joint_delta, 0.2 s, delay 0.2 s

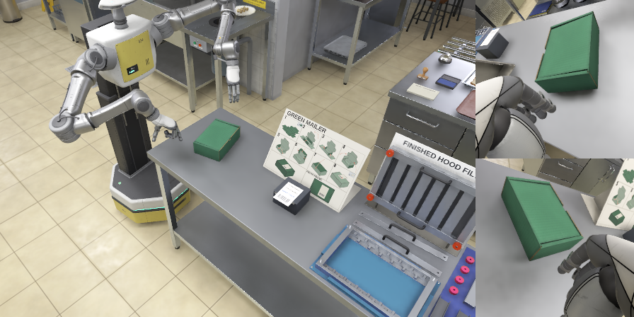R joints 40 64 -34 128 71 -77 19, 559 -236 142, -10 -10 -99, 70 70 -14, 73, tips 9 -10 133, 17 112 134, 7 47 80, -11 43 71. L joints 93 80 -105 129 74 -37 31, 560 243 143, -10 10 -99, -70 70 14, 104, tips 9 10 133, 25 -112 135, 7 -113 135, -11 -113 131. Torso joints 746. Base. Camera 1622 -1093 1245, -44 58 -68, 80 60 -1

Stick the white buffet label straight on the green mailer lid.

R499501501499501501499499t501501501i500500500m500500501r500500501 L500499500500499499502500t500500500i500499500r500500500 B487439549
